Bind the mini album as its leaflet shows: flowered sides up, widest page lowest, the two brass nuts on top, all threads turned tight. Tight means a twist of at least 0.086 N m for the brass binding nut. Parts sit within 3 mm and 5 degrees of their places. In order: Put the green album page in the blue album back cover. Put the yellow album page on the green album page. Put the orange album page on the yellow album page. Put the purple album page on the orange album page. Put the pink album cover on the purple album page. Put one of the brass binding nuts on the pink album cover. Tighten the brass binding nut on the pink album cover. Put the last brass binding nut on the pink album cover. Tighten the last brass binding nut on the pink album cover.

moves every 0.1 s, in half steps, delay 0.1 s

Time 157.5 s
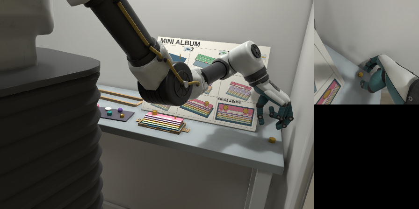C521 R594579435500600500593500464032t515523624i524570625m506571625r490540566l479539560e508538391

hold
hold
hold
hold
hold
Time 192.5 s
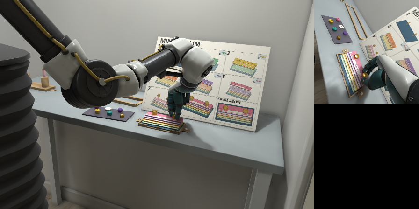C521 R522584454500600500479500598012t515533624i524559625m506560625r490540560l479540555e468540382

R497498501501600498500l500501498
R497498501501602498500
R497498501500602500500r500501499l500501498
R497498501500602500500
R499498502498602499500
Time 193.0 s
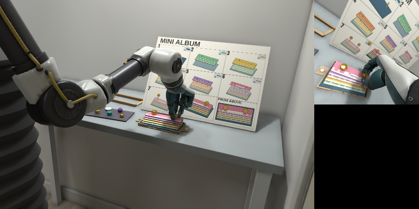C521 R522584454499600501566500575011t515533624i524559625m506560625r490541557l478541551e448550383

R499498502498602499500r499501499
R497498501498600499500
R497498501498602499500
R497498501496600499500
R497498501496602500500
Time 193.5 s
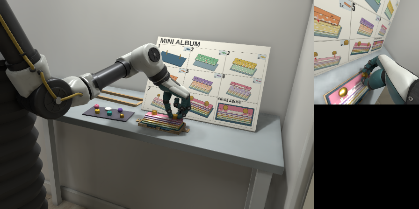C521 R522584454500600502600500509011t515533624i524559625m506559625r490542556l478542551e440550397

R498498499497600501500
R498498499497602501500
R498498499498600499500
R498498499498600499500
R498498499500600500500
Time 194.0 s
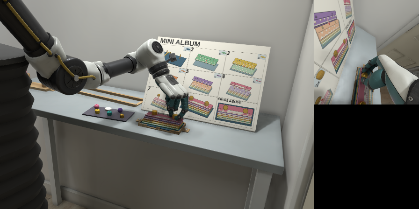C521 R522584454501600501566500425011t515533624i524559625m506559625r490542556l478542551e449537418

R498498499499594502500
R496496499499564502500
R496496499500528500500
hold
hold
